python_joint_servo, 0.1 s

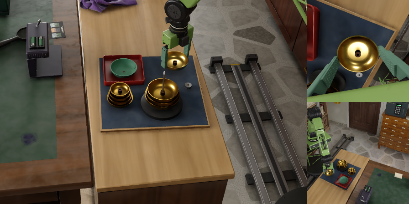R joints 11 38 115 0 27 -160, 756 -139 70, 0 0 -100, -51 -86 0, 99. Torso joints 581. Camera 399 1276 1332, 20 -67 -72, -94 -34 5
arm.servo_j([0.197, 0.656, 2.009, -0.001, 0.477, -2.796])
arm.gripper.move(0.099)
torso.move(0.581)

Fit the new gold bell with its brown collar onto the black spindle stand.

arm.servo_j([0.190, 0.605, 1.991, -0.001, 0.546, -2.790])
arm.gripper.move(0.093)
